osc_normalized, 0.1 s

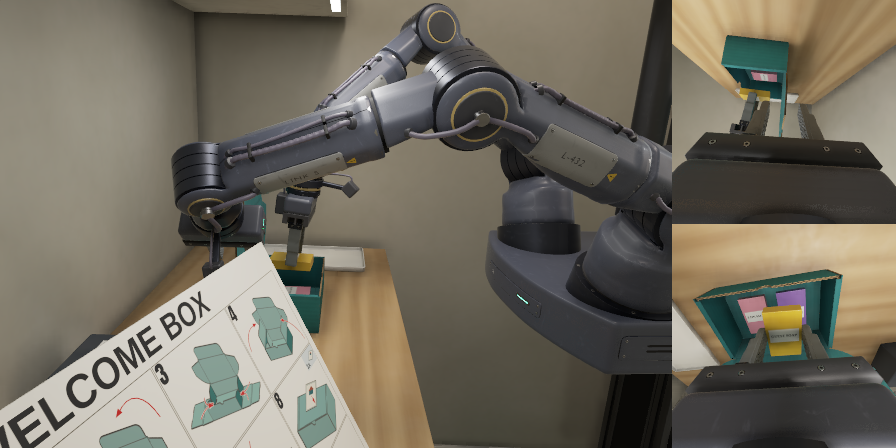R 563 -92 918, 12 -2 -99, 15 99 0, 49. L 654 57 972, -6 -76 -64, 100 -8 0, 40. Base. Camera 559 813 1222, -8 -96 -26, -100 7 4

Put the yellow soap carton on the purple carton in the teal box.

[0.007, 0.021, -0.001, 0.002, 0.001, 0.015, 0.21, 0.000, 0.000, 0.000, 0.000, 0.000, 0.000, 0.26, 0.000, 0.000, 0.000]
